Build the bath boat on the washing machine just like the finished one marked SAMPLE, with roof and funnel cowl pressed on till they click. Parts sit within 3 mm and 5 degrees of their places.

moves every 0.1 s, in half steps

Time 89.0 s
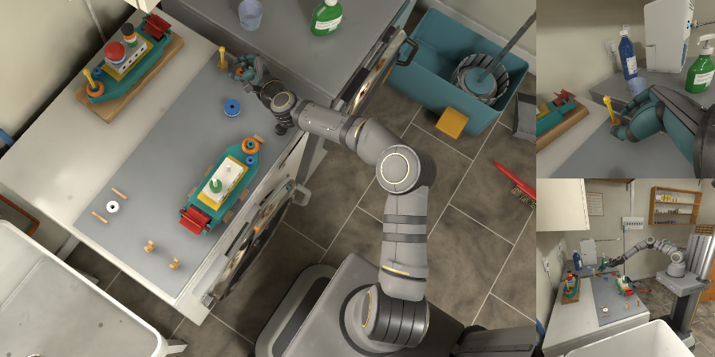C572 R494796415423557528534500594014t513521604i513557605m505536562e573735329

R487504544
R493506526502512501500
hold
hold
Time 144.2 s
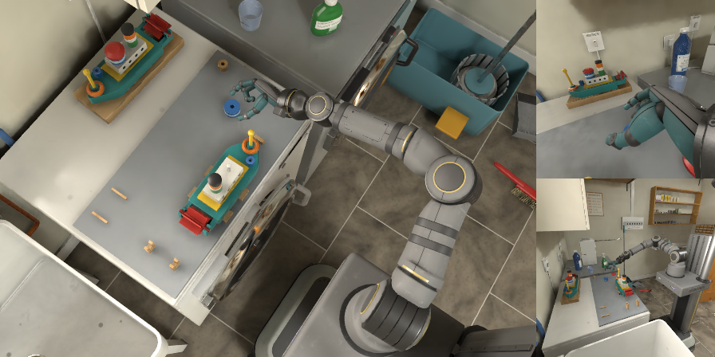C572 R497790387422558477471500596035t513507605i513572605m506537563e597734324

R514596561499508502500
R510576544500506500500
R507556530
R504534519
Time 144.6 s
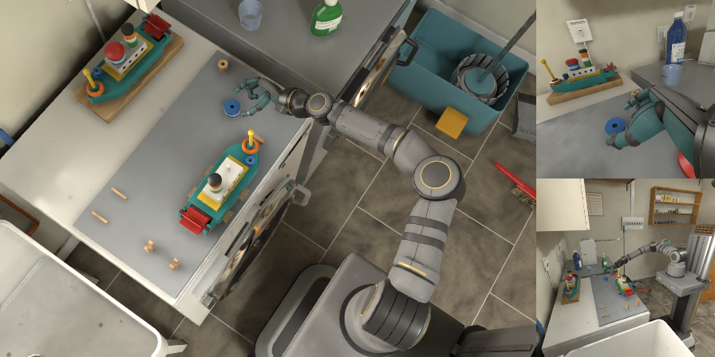C572 R499802395421558479474500597035t513507605i513572605m506537563e595747327

R501520510
R500510504
hold
hold
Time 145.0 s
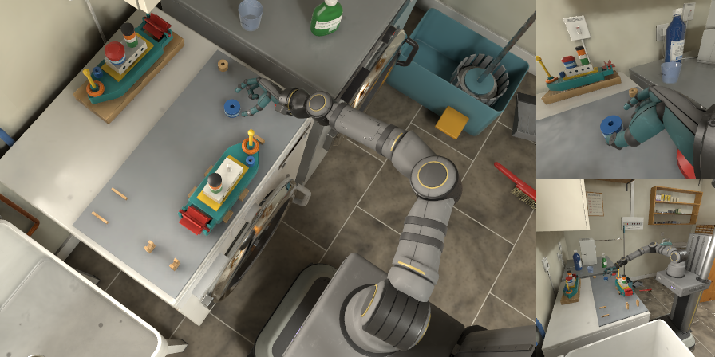C572 R499804395421558479474500597035t513507605i513572605m506537563e594749328

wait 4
R499498497
hold
hold
hold
R482508495t500501500i500498500
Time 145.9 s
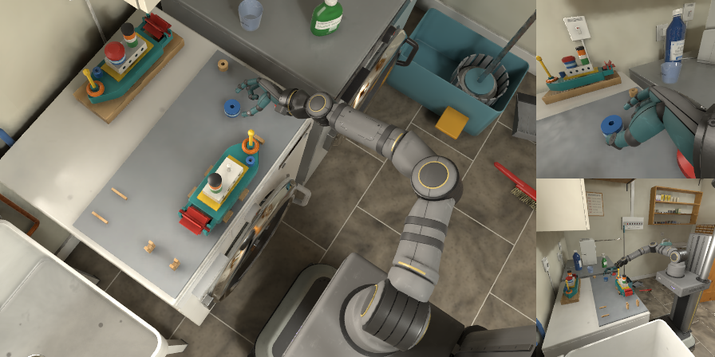C572 R499804395421558479474500597035t513507605i513572605m506537563e594749328

R468518491499502502500
R461530490t500505500i500494500m500500498
R469536492t500504500i500496500m500499500
R482528495i500495500
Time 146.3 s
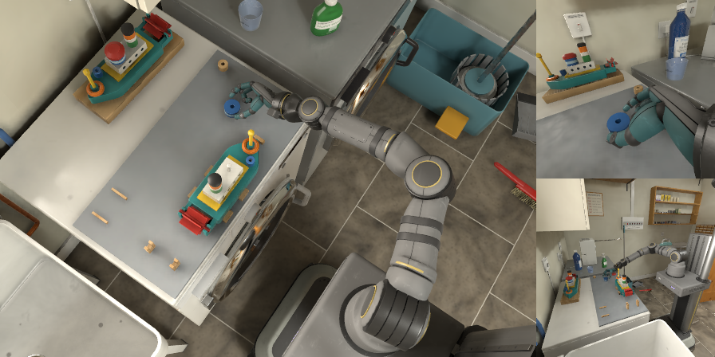C572 R495808394421557479475500597030t513510605i513567605m506537562e591752329

Rt500504500i500495500m500500501
Rt500504500i500495500
R498502499t500504500i500495500
Rt500504500i500501500
Rt500502500i500497500
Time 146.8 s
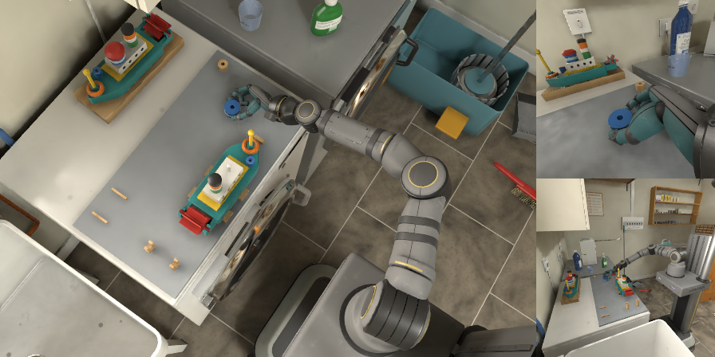C572 R493810394421557480475500597024t513514605i513564606m506537563e591753329

Rt500506499i500493499m500500498
Rt500508498i501489498m500500497
hold
Rt500510498i501489498m500500497
Rm500500497
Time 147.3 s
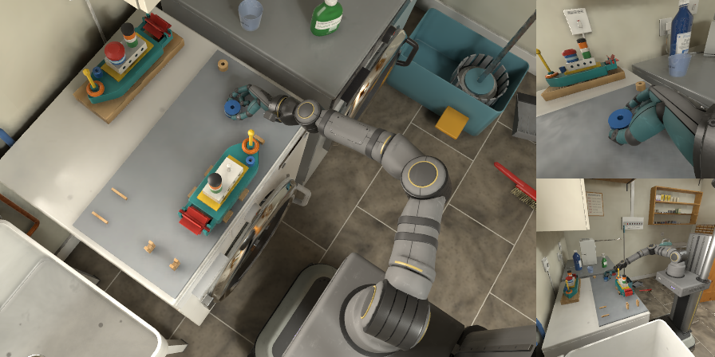C572 R493810394421557480475500597022t513515604i513561605m506537559e591753329

hold
R500496500m500500497
R500478496
R499456490500498500500
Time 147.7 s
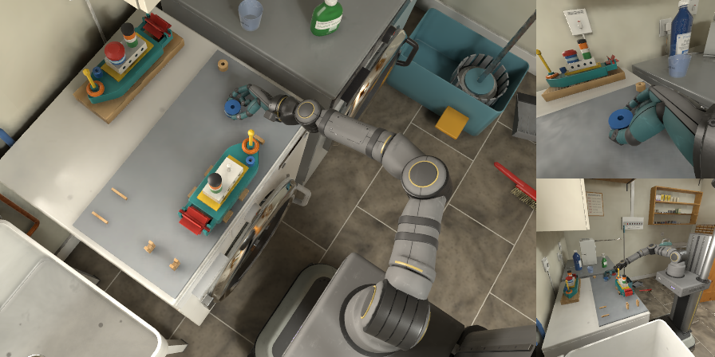C572 R493809393421557480475500597022t512515604i512561605m506537556e591753329

R500424474500496500500t501510499m500500498
R500400460500492500500
R500386443500490500500
R500382429498490499500m500501498
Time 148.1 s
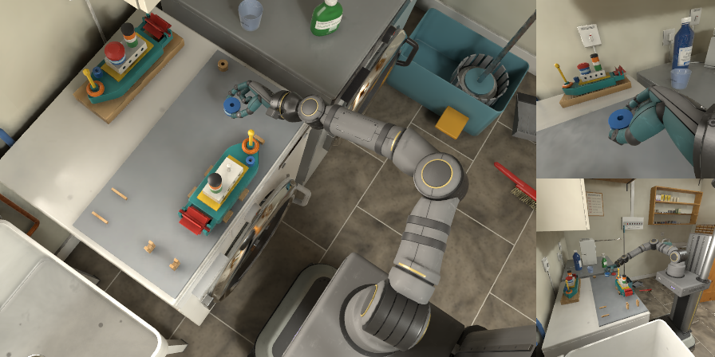C572 R494794387421557477472500596022t513514604i512561605m506537554e594741327

R501394413498490499500
R500412398498490499500
R499442381500488500500
R500468370499488502500
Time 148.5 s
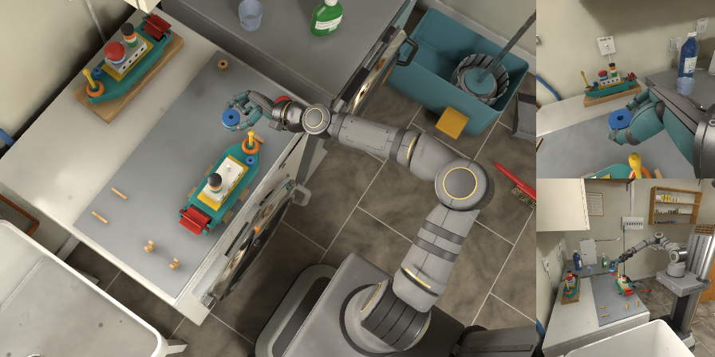C572 R494781372423558473467500594023t513514604i512561605m506538552e598727319

R500488365499488502500
R500498372499490502500
R500508398500492500500
R500516429
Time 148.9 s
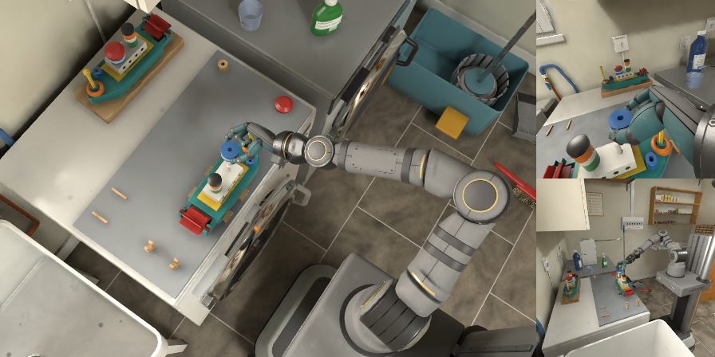C572 R494780353424557470463500593023t513514604i512561605m506538552e604722313

R500518460
R498518480
R500512493498498499500
hold
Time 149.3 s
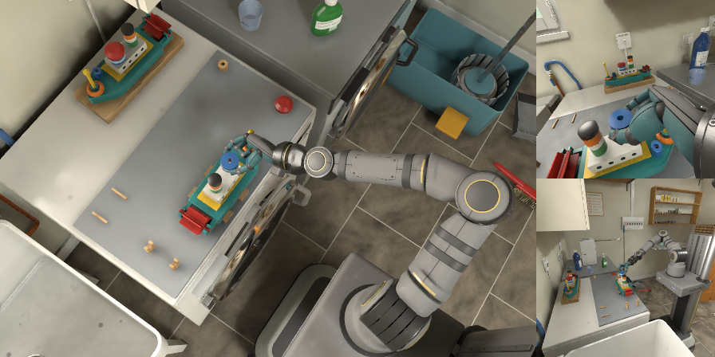C572 R494783349424557469462500592023t513514604i512561605m506538552e605723313

hold
hold
R499500502
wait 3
R497502501
R494504501
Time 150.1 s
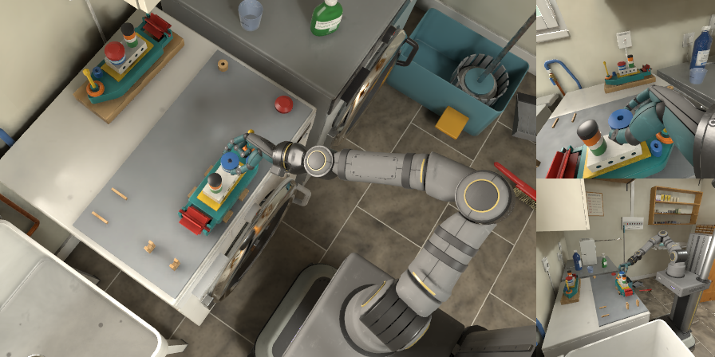C572 R494783349425557468461501592023t513514604i512561605m506538552e605723313

R493508500
R494510501
R496512500
R497514501
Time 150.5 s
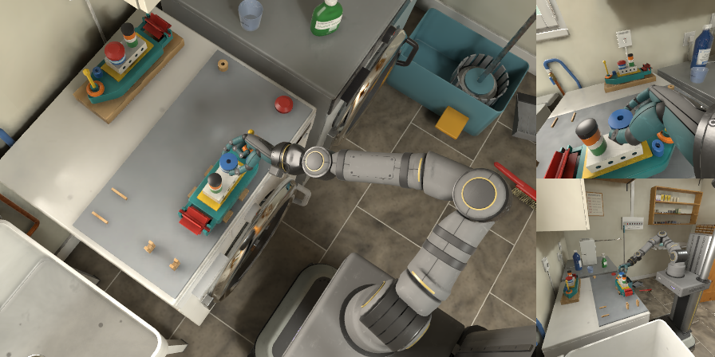C572 R493785349425557468461501592023t513514604i512561605m506538552e605724314

R499514502
R499516502
R500514500
R500514500
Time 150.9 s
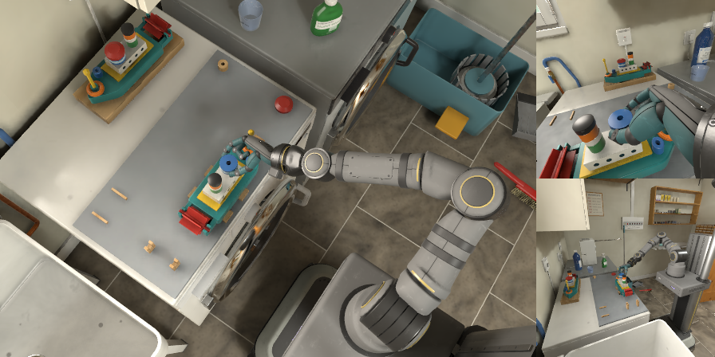C572 R493787349425558468461501592023t513514604i512561605m506538552e605726315

R500514500
R500516500
R497516501
R497516501
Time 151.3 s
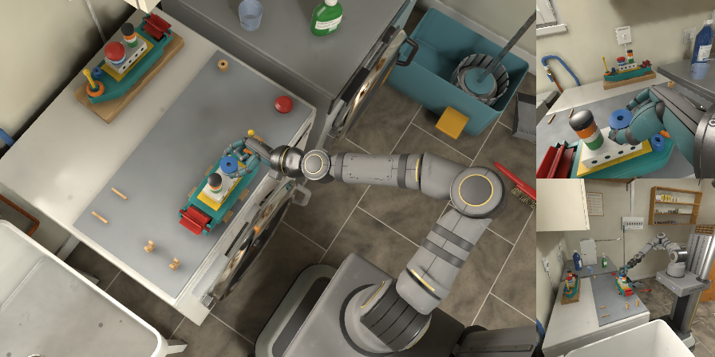C572 R493789349425557468461501592023t513514604i512561605m506538552e605728316

R497514501
R500514500
R500514500
R500514500
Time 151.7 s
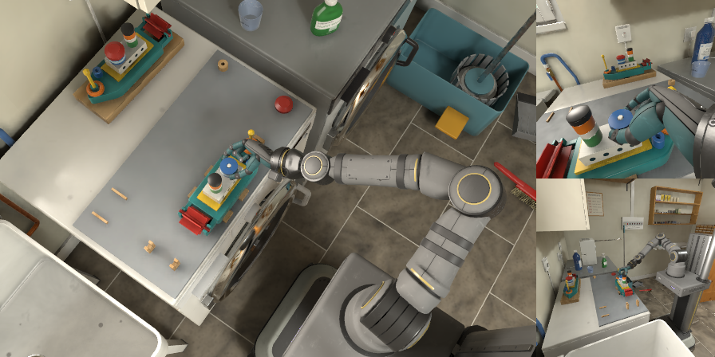C572 R493792349425557468461501592023t513514604i512561605m506538552e605730317

R499512502
R499508502
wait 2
Rt500508499i501493499
Rt500503500i501497500
Rt500499500i500501500
Rt500499500i500501500
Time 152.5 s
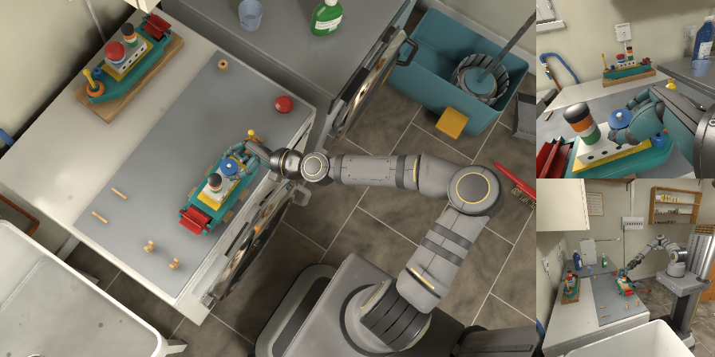C572 R493793349425557468461501592025t513512605i513563605m506538552e605731318

Rt500498500i500502500
Rt500498500i500502500
Rt500494500i500507500m500500502
Rt500496500m500499505
Rt500498500
Rm500500505
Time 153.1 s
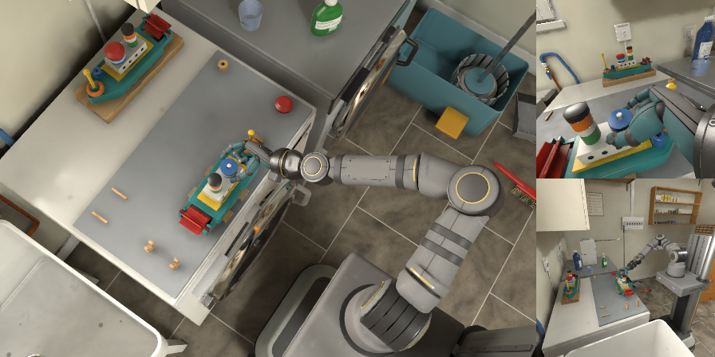C572 R493793349425558468461501592033t513508605i513569605m506537556e605731318

Rm500500505
hold
Rm500500503
hold
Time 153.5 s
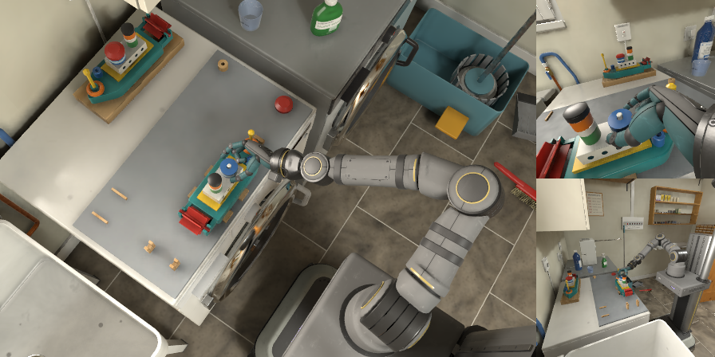C572 R493793349425557468461501592033t513508605i513570605m506537562e605731318

hold
R500478500500502500500t500495500i500506500
R502456504500508500500
R512430515499518497500
R526418530499528497500
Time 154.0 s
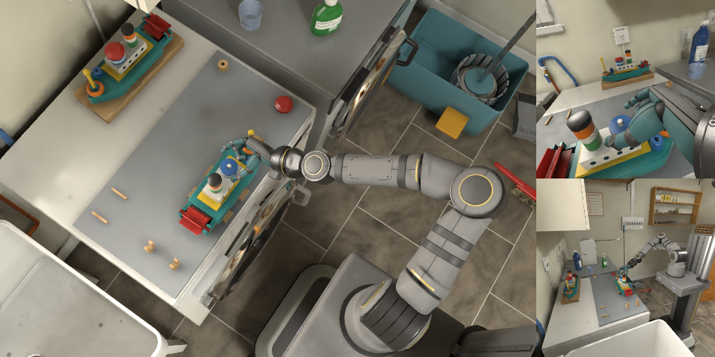C572 R494788350424558471465501594040t513504605i513575605m506537562e605726315

R547428553499538497500
R563446573501542498500
R575470590501544498500
R583486600501542498500
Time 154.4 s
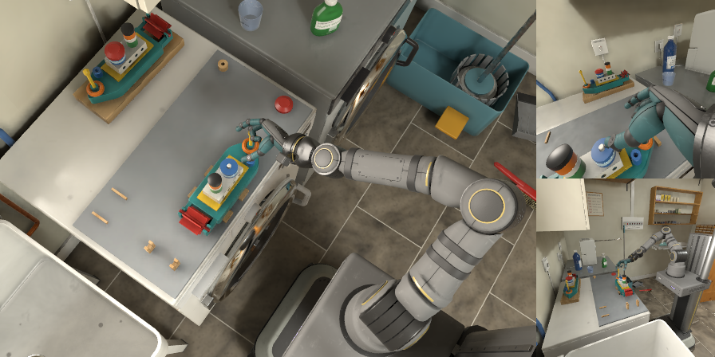C572 R502778360420559487485501599041t513503605i513575605m506537562e604715307

R586502607499542497500
R587518605499542497500
R583538600500544496500
R578560594500544496500
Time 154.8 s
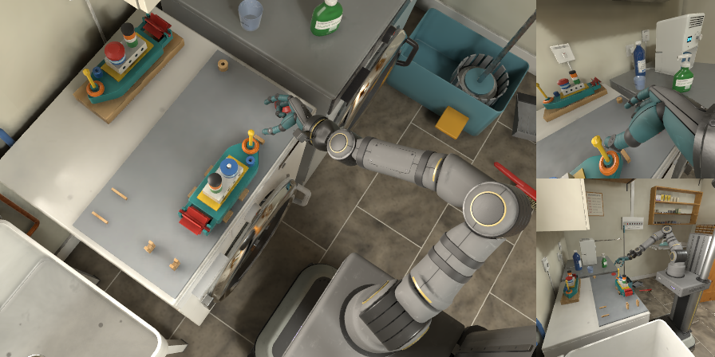C572 R515780376420560505507501600041t513503605i513575605m506537562e605714306

R568580583500544496500
R558596572500542496500
R550604560502540497500
R542600550502536497500
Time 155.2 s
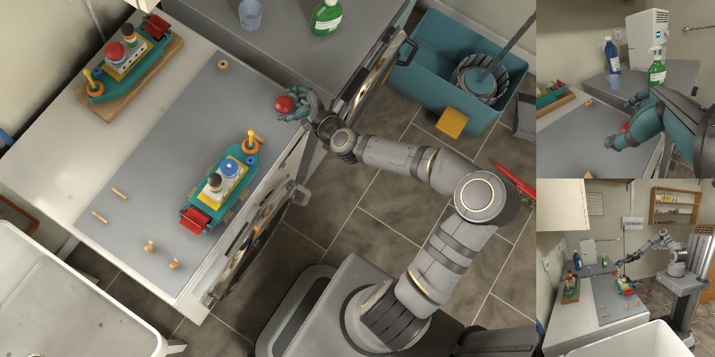C572 R526793389424561523529501596041t513503605i513575605m506537562e604721312

R532584539501528498500
R522562528499522497500
R513542517
R506526509
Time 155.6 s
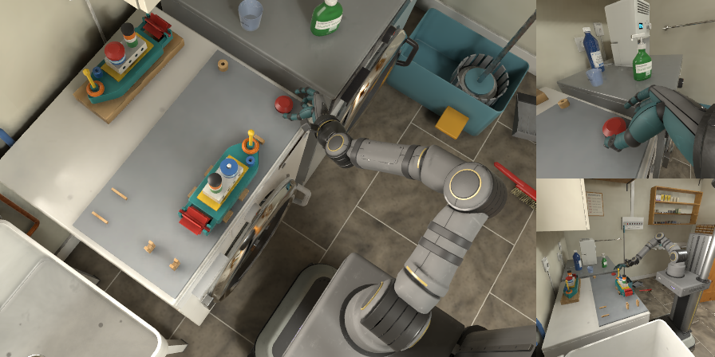C572 R530804395428562533542500591041t513503605i513575605m506537562e603729318

hold
hold
R500502500
hold
hold
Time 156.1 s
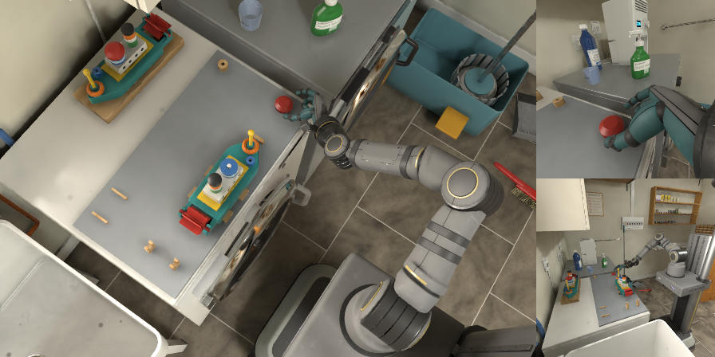C572 R531806395429562533543500590041t513503605i513575605m506537562e603730319

R483508508i500499500
R470516514502502501500t500505500i500495500m500500499e482526522
R466528516t500502500i500498500m500499500e478536527
R473534513t500504500i500495500e485542524
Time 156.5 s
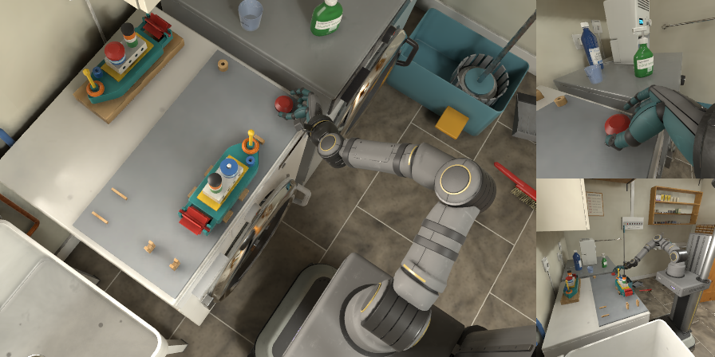C572 R527809397429561534543500590036t513506605i513572605m506537562e601733321

R485528509t500503500i500495500m500500501
hold
Rt500503500i500495500
Rt500503500i500495500
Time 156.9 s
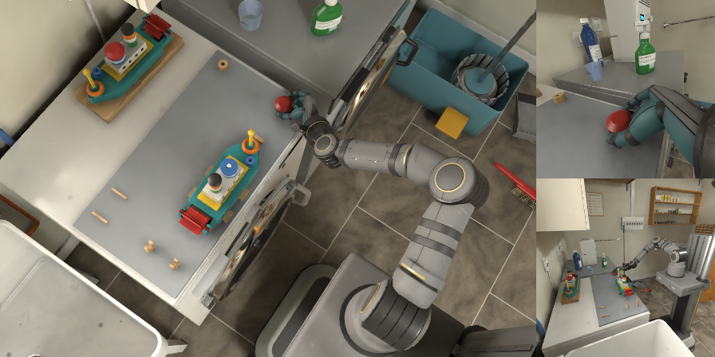C572 R526812398429561534543500590030t513509605i513567605m506537563e600737323

Rt500504500i500495500
Rt500499500i500499500
Rt500504500i500497500m500500499
Rt500508499i501492499m500500497
Rt500510499i501491499
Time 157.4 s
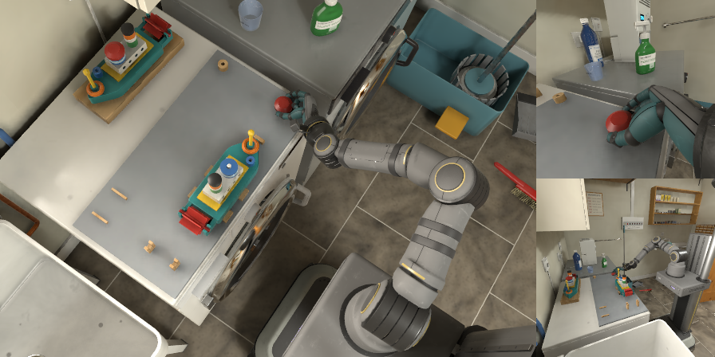C572 R526812398429561534543500590028t513510605i513564605m506537561e600737323

Rt500511499i501489498m500500497
Rm500500497
hold
R498496499t500506499i500495499m500500497
R496476495500496500500t500505500i500496500
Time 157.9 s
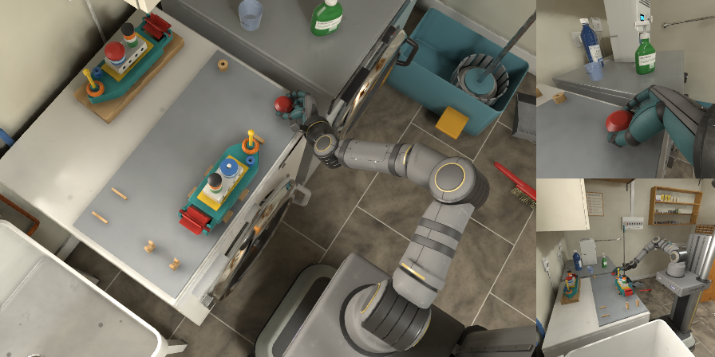C572 R526812398429561534543500590027t513511604i513563605m506537558e600737323

R491450487500490500500
R483416475500478500500t501506500i501494500
R474390462498468499500i501494499
R465374450498458499500
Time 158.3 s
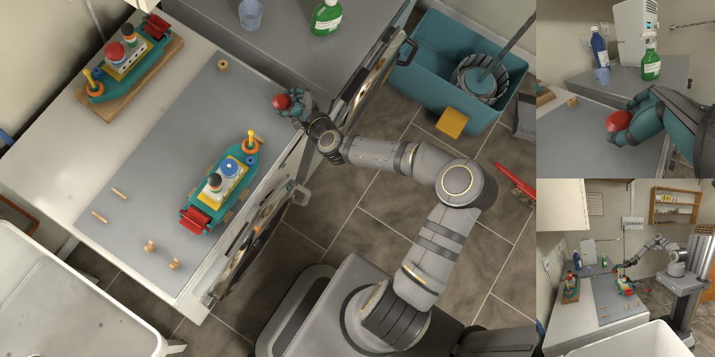C572 R524801395426561528536500593028t513510605i513564606m506537556e600728319

R461370442498454499500m500500501
R455378433500450500500t500507499i500493499
R448390425500450500500t500508499i501492499m500500499
R437416408500450500500t500509499
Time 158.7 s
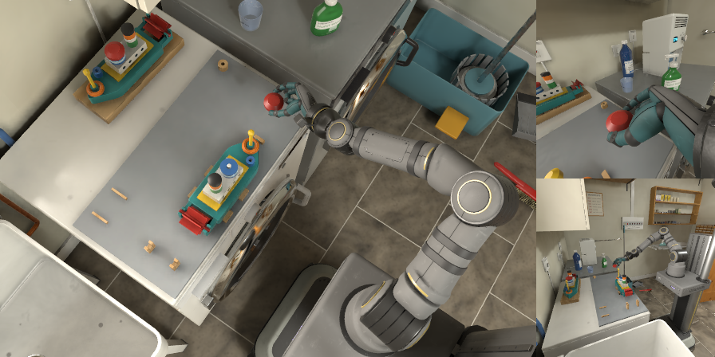C572 R517782385422562509512500599027t513511604i512564605m506537556e602715309

R430444394500450500500t500510499i501490499m500500498
R420476383500452500500t501511499m500501498
R418502379500452500500
R419524380499452502500i501490498
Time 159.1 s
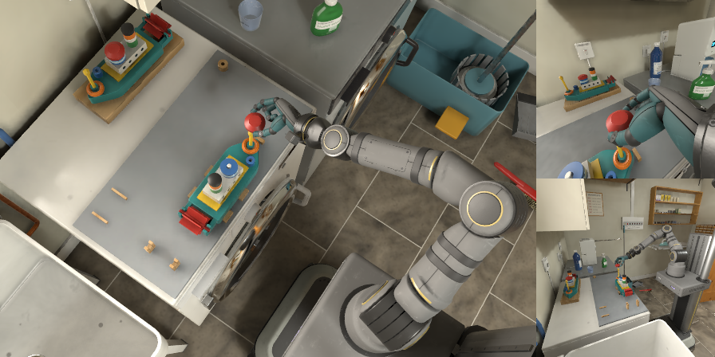C572 R506776367422562490486500599027t513511604i512564606m506538554e603712306

R422536387499454502500m500500499
R437542408497462501500t501509499
R453540432500472500500t501506499i501494499
R474534460500482500500t500505500i500495500m500500502
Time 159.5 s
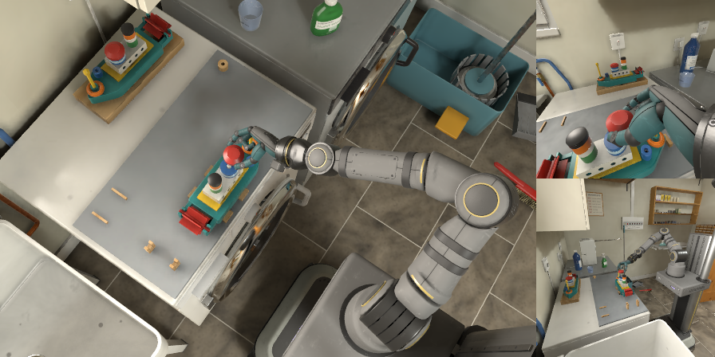C572 R495782351426562472465500594028t513511604i513563605m506538553e603718311

R487526480
R494516494m500499503
Ri501495499
hold
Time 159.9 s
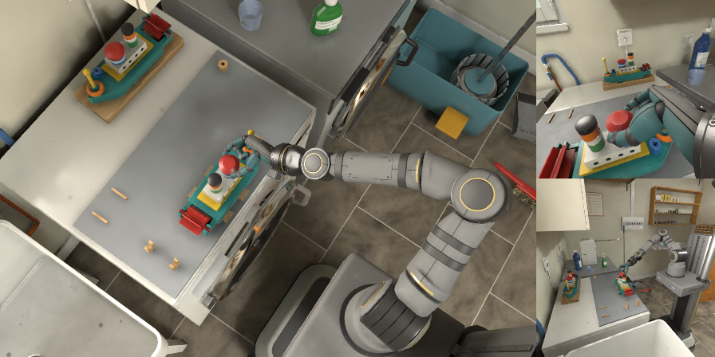C572 R494785349427561470461500592028t513510605i512564606m506537556e603721313

Rm500500501
hold
Rt501507499i501494499
R500500500498500499500t501508499i501492499m500500499
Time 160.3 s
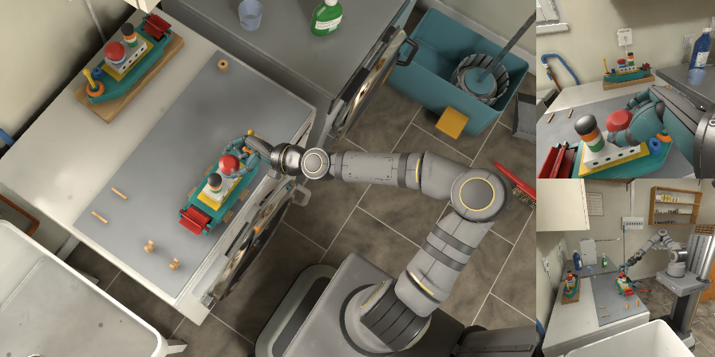C572 R494785349427562470461500592027t513511605i513564605m506537557e603721314

R498500503497500498500t501509499m500500498
R497502505495500497500t501510499i501490499
R497506505m500500498
R498510503t501510499m500501498
